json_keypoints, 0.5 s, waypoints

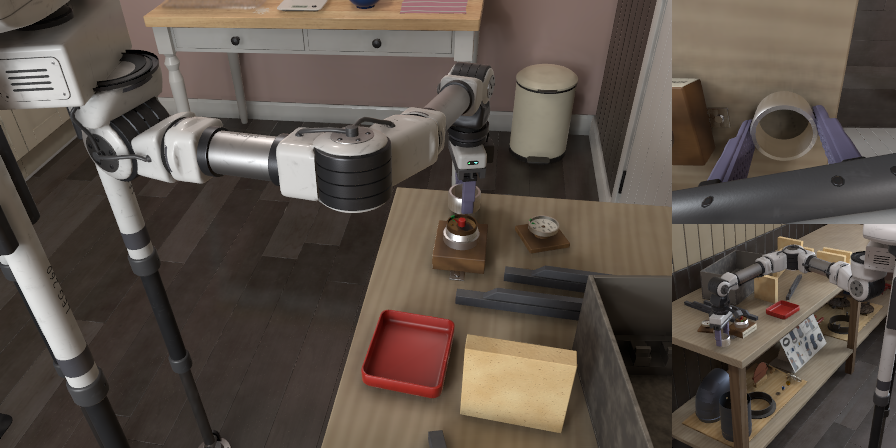R 755 169 828, 0 0 -100, -5 100 0, 58. Base. Camera 609 -795 1489, -8 80 -59, 100 5 -7
{"arm": {"points": [755.0, 169.0, 947.7, 757.5, 130.3, 827.7, 753.4, 207.8, 827.7]}, "base": [0.0, 0.0, 0.000]}

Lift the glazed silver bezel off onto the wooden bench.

{"arm": {"points": [755.0, 169.0, 939.0, 757.3, 135.2, 819.0, 753.6, 202.8, 819.0]}, "base": [-0.1, 0.0, 0.000]}
